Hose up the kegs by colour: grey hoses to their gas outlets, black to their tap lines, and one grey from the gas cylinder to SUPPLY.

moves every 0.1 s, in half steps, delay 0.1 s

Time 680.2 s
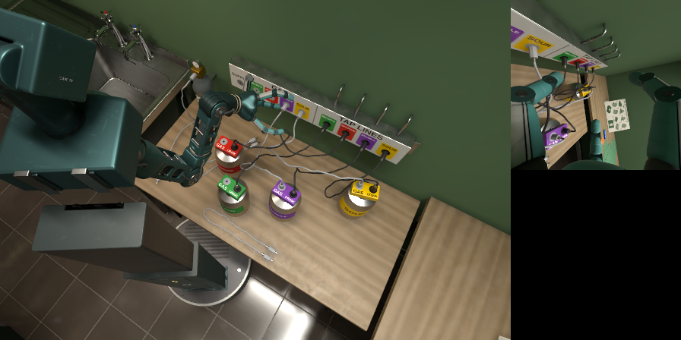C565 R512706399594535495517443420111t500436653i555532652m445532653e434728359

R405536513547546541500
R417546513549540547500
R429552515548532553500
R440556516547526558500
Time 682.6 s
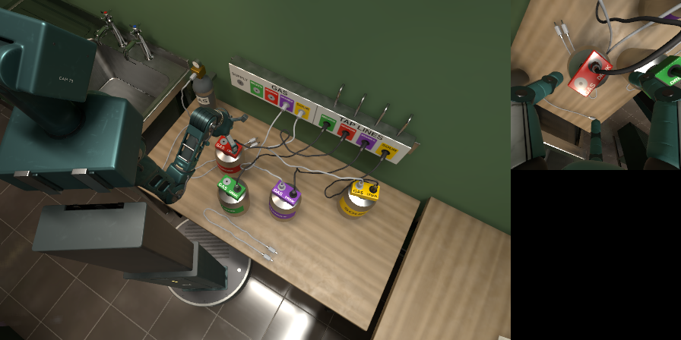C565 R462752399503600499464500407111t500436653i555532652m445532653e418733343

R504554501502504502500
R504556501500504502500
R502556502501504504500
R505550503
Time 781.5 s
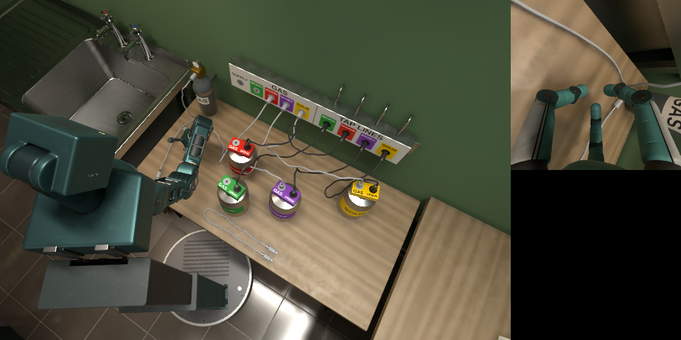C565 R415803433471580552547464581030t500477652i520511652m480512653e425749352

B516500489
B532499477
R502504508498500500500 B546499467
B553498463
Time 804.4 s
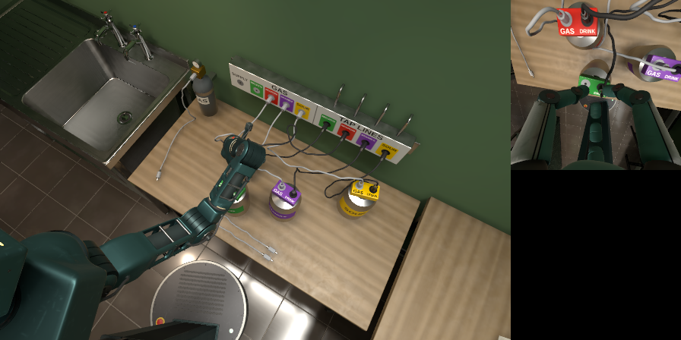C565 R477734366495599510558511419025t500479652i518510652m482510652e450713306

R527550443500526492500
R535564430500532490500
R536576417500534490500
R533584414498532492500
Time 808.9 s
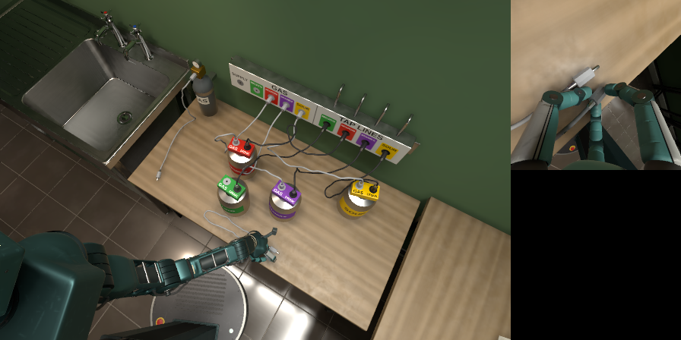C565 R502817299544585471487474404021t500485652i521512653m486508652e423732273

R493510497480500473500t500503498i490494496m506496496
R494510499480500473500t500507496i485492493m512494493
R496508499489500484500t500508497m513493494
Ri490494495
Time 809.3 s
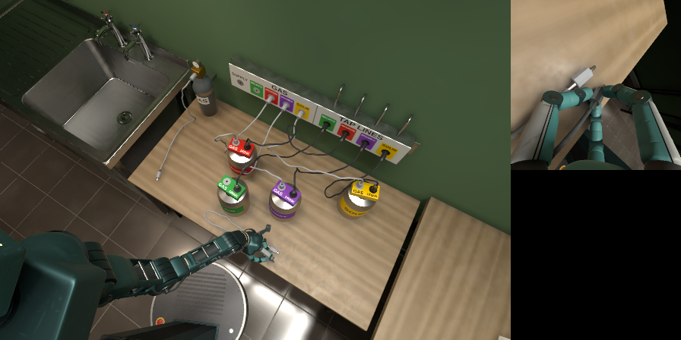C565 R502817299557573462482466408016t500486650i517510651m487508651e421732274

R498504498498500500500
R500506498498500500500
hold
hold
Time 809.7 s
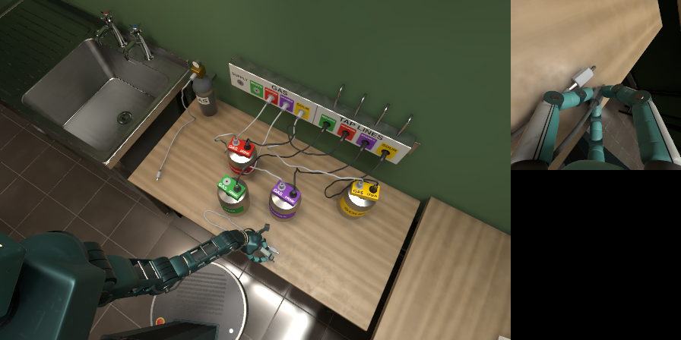C565 R502817299558572462482465408016t500486651i517510651m487508651e421732274

R500500498t500511494i485492492m517490489
R500492498t500524484i470483478m532481473
R500482498t500532476i461478465m540476459
R500474500t500527481i466481473m535479467
R498470498t500526482i467481474m534479469
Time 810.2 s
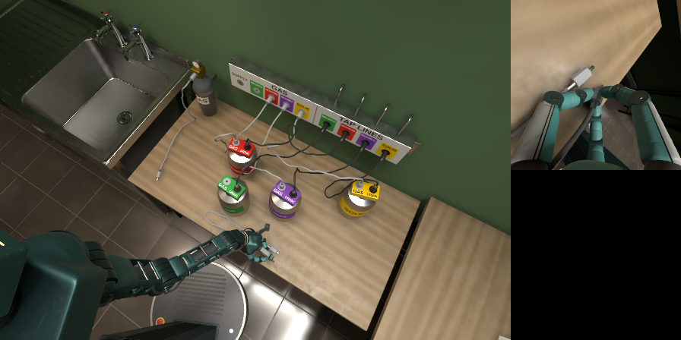C565 R502816299558572462482465408013t500487650i515509650m488507650e420732273

R498470500m534479469
R500482500t500528481i465480471m536478466
Rt500531477i462478465m539476459
Rt500534472i459476458m542475452
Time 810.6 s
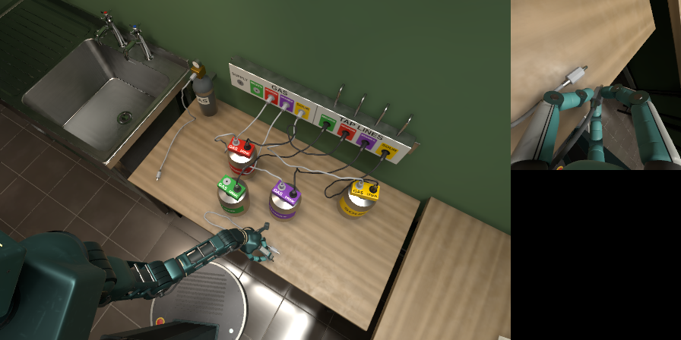C565 R502810299558572462482465408013t500487650i515509650m488507650e417733271

R500500500t500536470i457476455m543474449
Rt500535471
Rm543474450
hold
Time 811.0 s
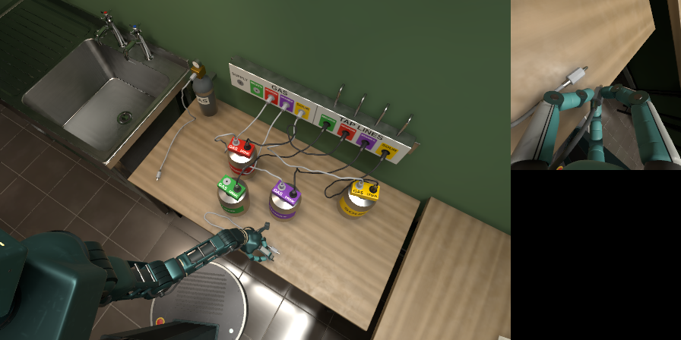C565 R502810299558572461482465408012t500488649i515509650m488507650e417733271

Ri457476456m543474450
Rm543474450
R500490502m543474450
R502468508503502504500t499535472m543474450
R499440516506502507500t499535472i457476456m543474450
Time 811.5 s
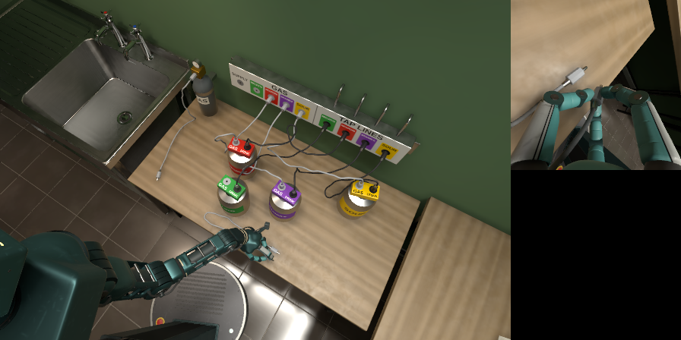C565 R502809299558572461482465408012t500488649i515509650m488507650e417733271

R492414522506502511500t499535472i457476456m543474449
R483400526509500513500t499535472i457476456m542474449
R474396532511498516500t499535472i457476456m542474449
R465402540514494520500t499535471i457476456m542474449
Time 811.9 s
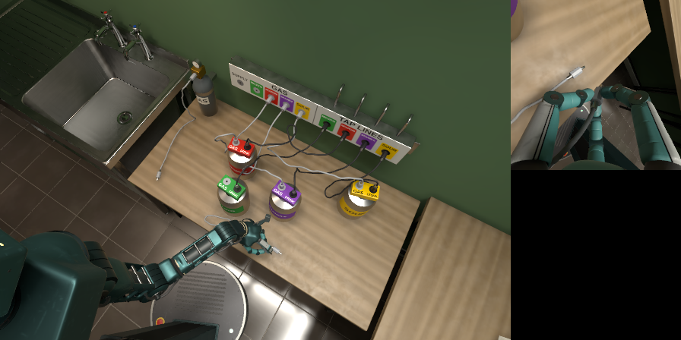C565 R498789305551580467485470406012t500488649i515509650m488507650e413733269

R459408547515492523500t499535471i457476456m542474449
R454414552516488527500t499535472i457476456m542474449
R448416554514486530500t499535472i457476456m542473449
R444420556514482530500t499535471i457476456m542473449
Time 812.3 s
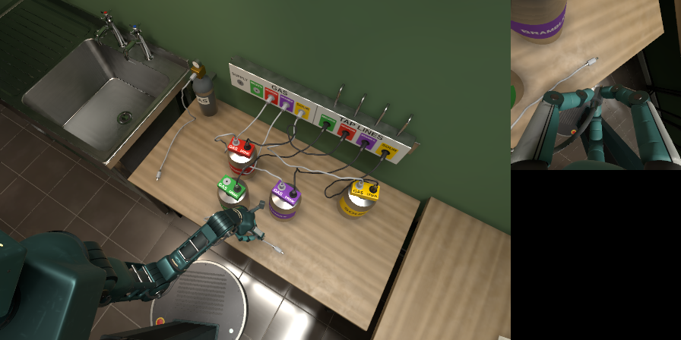C565 R490773314540589478496478403012t500488649i515509650m488507650e415733270

R440426557512480530500t499535471i457476456m542473449
R439432562512476530500t499535472i457476457m542473449
R438436566512472530500t499535472i457476457m542473449
R437442570514472530500t499535472i457476457m542473449
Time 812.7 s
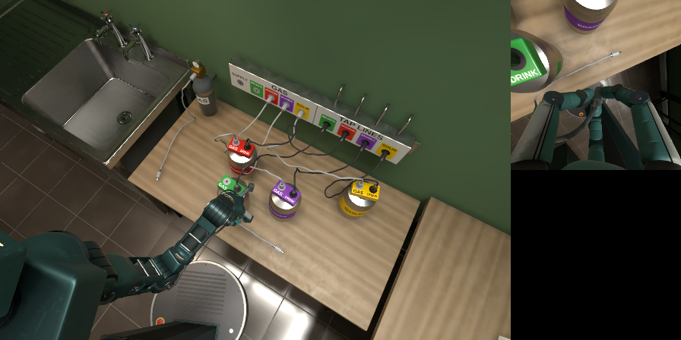C565 R477758326523597491515488402012t500488649i515509650m488507650e421732276

R436452576514472530500t499535471i457476456m542473448
R439462582513472532500t499535471i458476456m542473448
R448470584509470533500t499535471m542473448
R463478579504468532500t499535472i458477457m542473448
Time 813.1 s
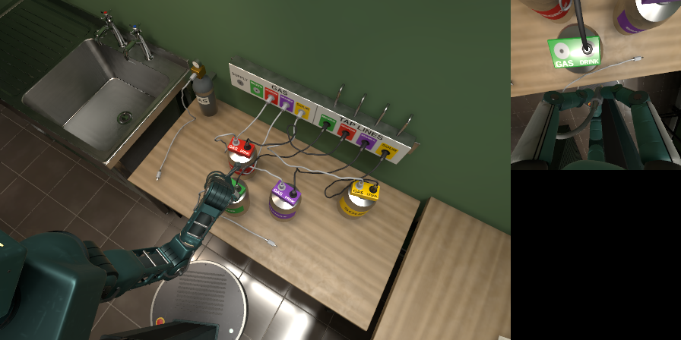C565 R464749342503600502536501407012t500488649i515509650m488507650e428729284

R484492573500466531500t499535471i458477457m542473448
R503504565497466527500t499535471i458477457m542473448
R514512556495468524500t499535471i458477457m542473448
R518514545496472521500t499535471i458477457m542473447
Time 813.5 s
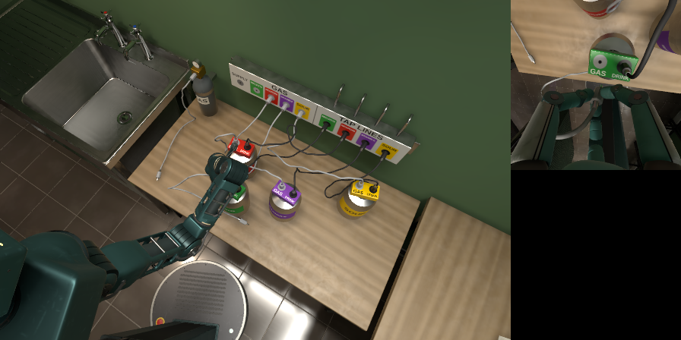C565 R460748356483599499556509418012t500488649i515509650m488507650e438723297

R517514535497478517500t499535471i458477457m542473447
R515514523499484513500t499535471i458477457m542473447
R511512514499490506500t499535471i458477457m542473447
R506508507t499532475i460478463m540474453
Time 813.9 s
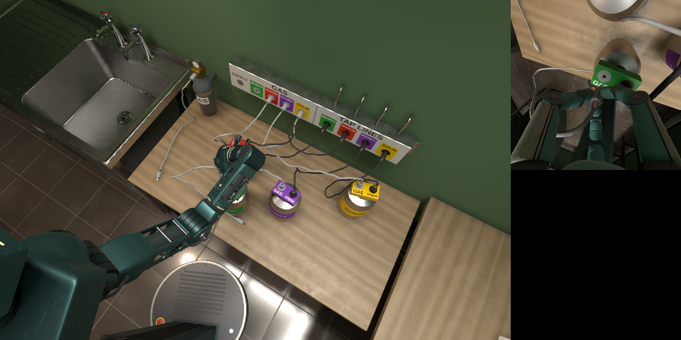C565 R463751363473596494566514426012t500488649i515509650m488507650e447715306

R502502502t499528480i465481471m536475462
Rt499525483i468483476m534477467
Rt499525483i468483476m534477466
Rt499526483i468483476m534476466
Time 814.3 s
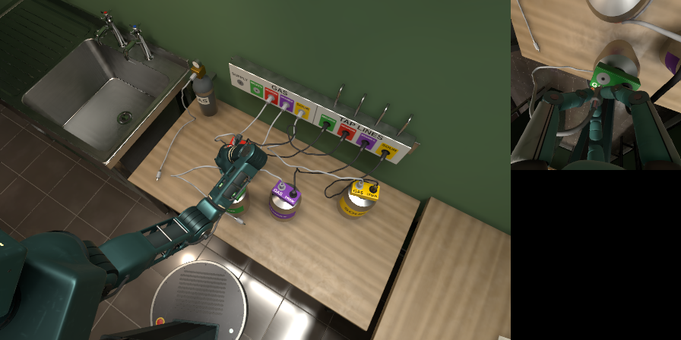C565 R464752364473596494567514427012t500488649i515509651m488507650e448713307

Rt499526483i468483476m534476466
Rt499526483i468483476m534476466
R500500500t499526483i468483476m534476466
R500500500500500502500t499526482i468483476m534476466
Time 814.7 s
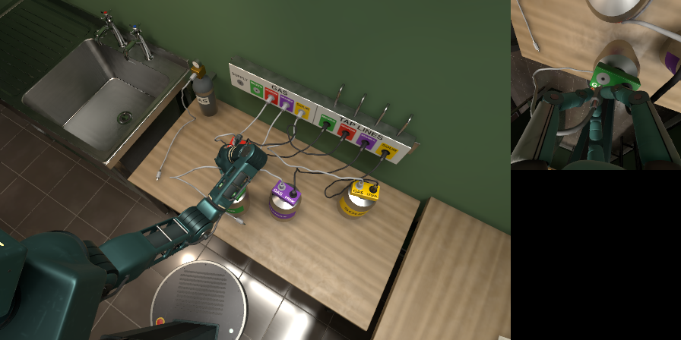C565 R464752364473596494567514427012t500487649i515509651m488507650e448714307

Rt499526482i469484476m534476466
Rt499526483i469484477m534476466
Rt499526483i469484477m534476466
Rt499526483i469484477m534476466
R498514498502500500500t499526483i469484477m534476466
R496530499504500499500t499526483i469484477m534476466
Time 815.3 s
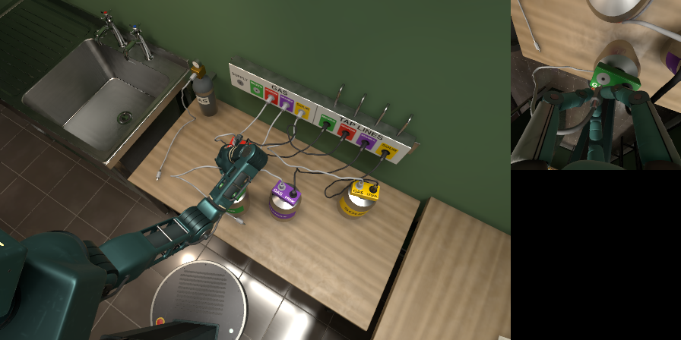C565 R464752364472596494567515427012t500487649i515509651m488507650e448713307

R495532497i466480471m534480470
R498520498
R500514500
R500512500
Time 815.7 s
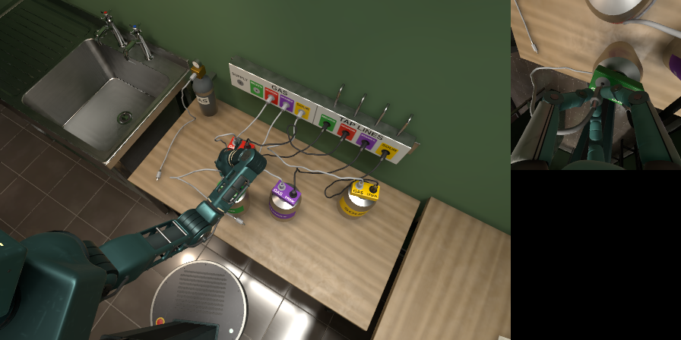C565 R463757363472596495567516427012t500487650i515509651m488507650e447715306

R500512500
R500510500
R500510500
R500510500t500528481i464479468m536479467
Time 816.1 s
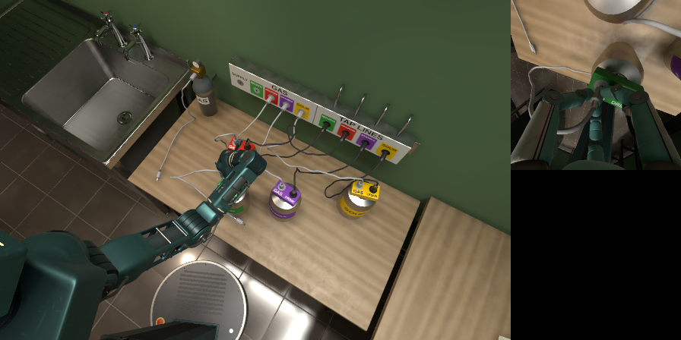C565 R463759363472596495567516427012t500487650i515509650m488507650e446715305

R500510500t500532477i461477462m539477461
Rt500535473i458476456m542476454
R500508502500502500500t500536470i457475452m543475450
Rm543475451
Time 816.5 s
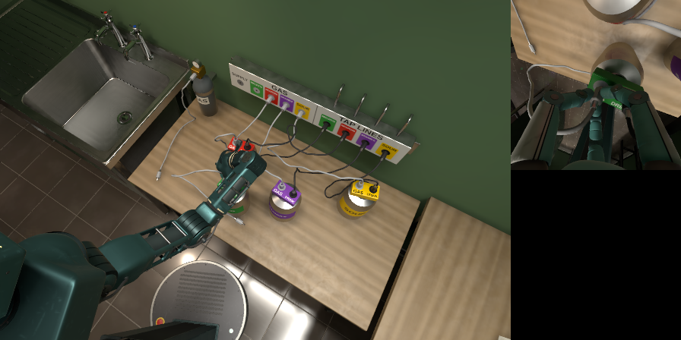C565 R463760363472596496567516427012t500488649i515509650m488507650e446715305

hold
hold
hold
Rt500534473i458476456m542476454
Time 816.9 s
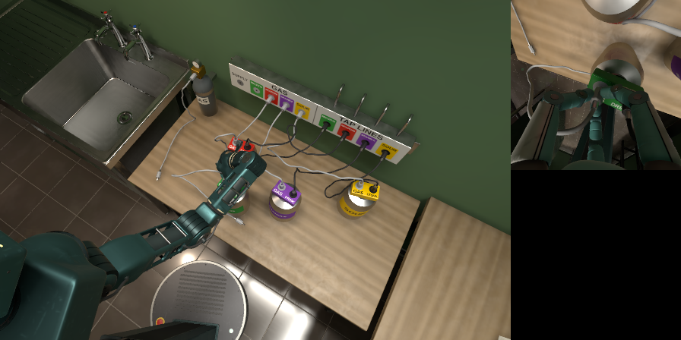C565 R464760363472596496566516427012t500488649i515509650m488507650e446716305

R500502500t500530478i462478464m538478463
R500500500501500496500t500525483i467481472m534481471
R500500500500500490500t500520488i472484480m528484479
R498498502499500486500t500515492i479488486m522487485
R500498502500498488500t500509496i486492492m515491492
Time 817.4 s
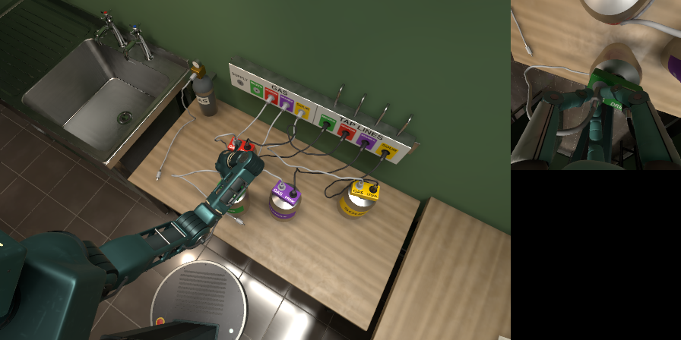C565 R463760363478597496567512427013t500487650i515509651m488507650e444717305

R502498502500498492500t500506498i490494495m510494495
Rt500505498i492495496m509495496
R502500500t500504498i494496497m508495496
Rt500504498i494497497m507496496
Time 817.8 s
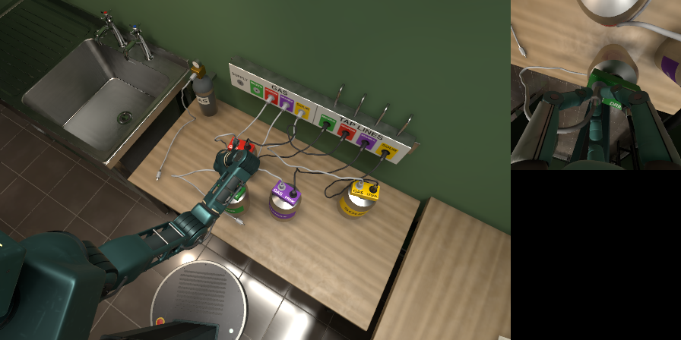C565 R463760363481598495568509427014t500486651i515509651m487507651e443717305

Ri495497498m506496497
Rt500504499
Rt500510495i487492492m514492492
Rt500521488i474485482m526485481
Rt500528481i466480471m535480469
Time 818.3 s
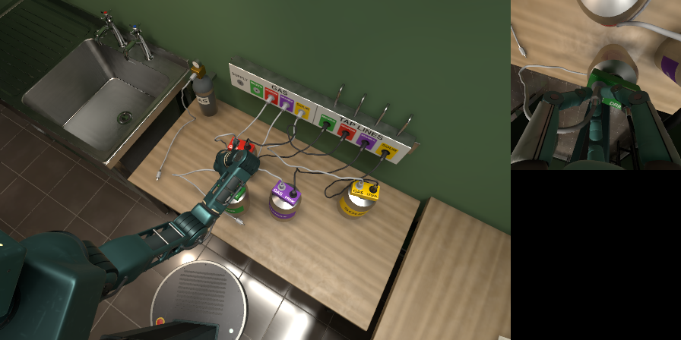C565 R463760363482598496568509427014t500486651i515509651m488507651e443717304

hold
hold
R500500500
hold
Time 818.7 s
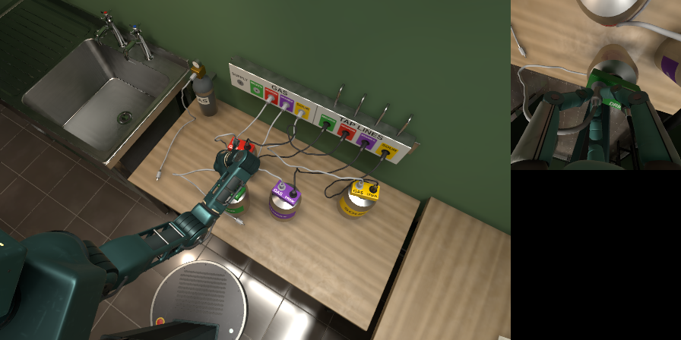C565 R464760363482598495568509427012t500487650i514508650m489507650e443717304

hold
hold
R500508502
R500516502
R500524500t500528480i465480469m536480467
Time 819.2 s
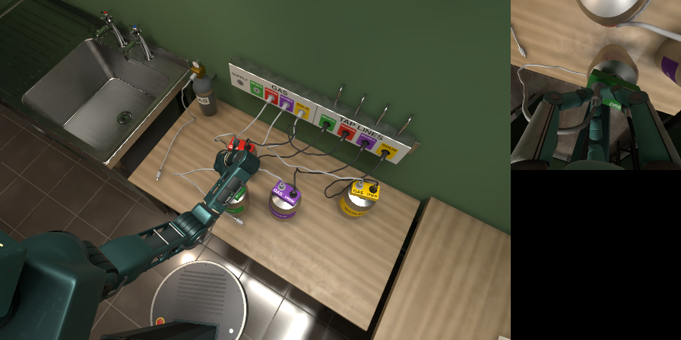C565 R464760364481598496568510427012t500487650i514508650m489507650e443717304

R500532500t500532476i461478463m539478461
R500534502t500535472i458476456m542476454
R501538504t500536470i457475454m543475451
R501534504
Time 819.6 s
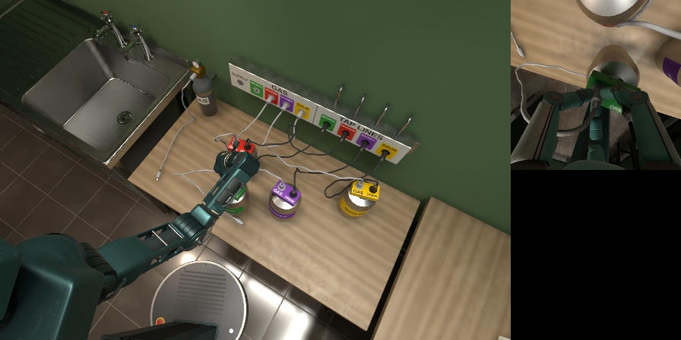C565 R464762363482598496568510427011t500488649i514508649m488507650e443717304

Ri458476455
R500536510
hold
hold
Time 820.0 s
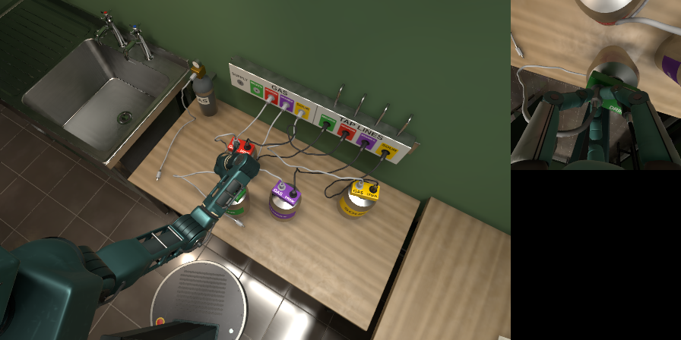C565 R464762362482598497568510427011t500488649i514508649m488507649e443717304

hold
hold
hold
hold
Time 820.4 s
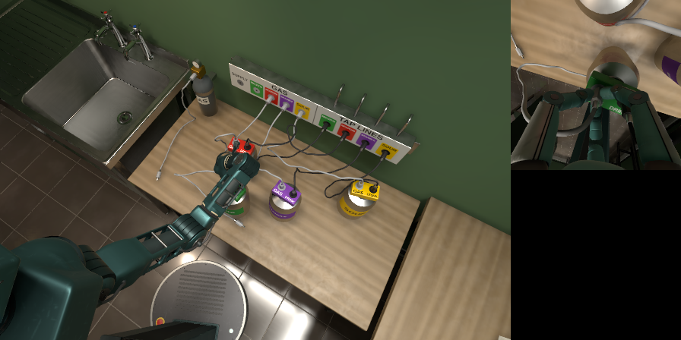C565 R464762362482598496568510427011t500488649i514508649m488507649e443717304

R498526511
R498516509
R498508509
R500502508
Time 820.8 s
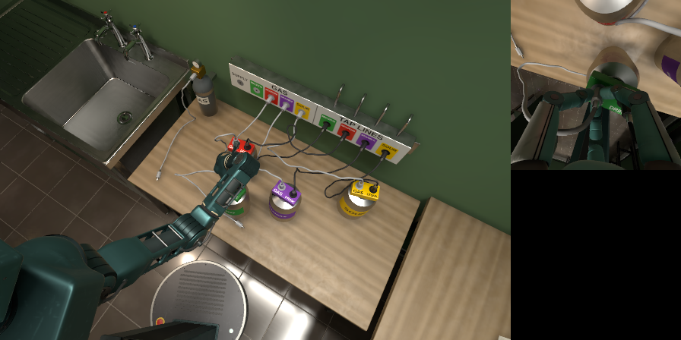C565 R464762362482598495568509427011t500488649i514508649m489507649e443718304

R500498508
R499494506
hold
hold
